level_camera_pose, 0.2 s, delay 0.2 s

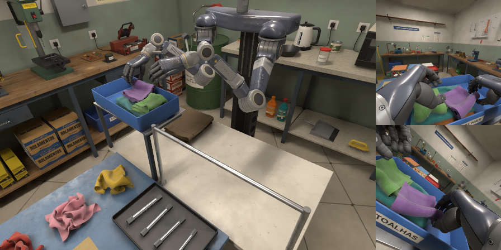R -283 459 1012, -24 93 -27, -62 -36 -70, 24, tips 15 28 124, 21 66 125, 4 67 125, -13 67 122, -28 69 109. L -162 381 908, -70 66 27, 62 37 70, 28, tips 15 -26 124, 21 -68 125, 4 -69 125, -12 -69 122, -27 -71 109. Base. Camera 845, -3 58 81, 100 5 0
R429615503476593473438464430024t500500500i500500500m500500500r500500500l500500500 L460595477430566527562537570028t500500500i500500500m500500500r500500500l500500500 B500500500

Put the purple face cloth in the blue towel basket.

R425614507i500501500 Ll500499500
